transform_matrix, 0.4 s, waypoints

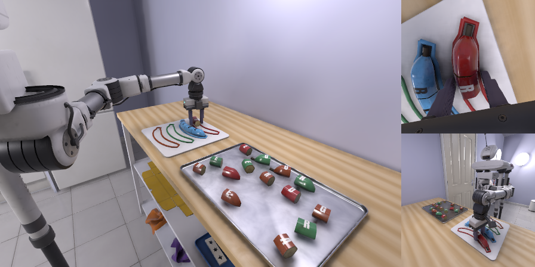R 778 286 27, 0 1 -100, 98 -19 -1, 44. Base. Camera 326 -458 379, 49 76 -43, 84 -55 -2
matrix: 0.187 0.982 -0.004 0.778 0.982 -0.187 0.006 0.286 0.006 -0.005 -1.000 0.027; gripper: 0.044
base: 0.000 0.000 0.000

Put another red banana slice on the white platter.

matrix: 0.187 0.982 -0.004 0.779 0.982 -0.187 0.006 0.283 0.006 -0.005 -1.000 0.058
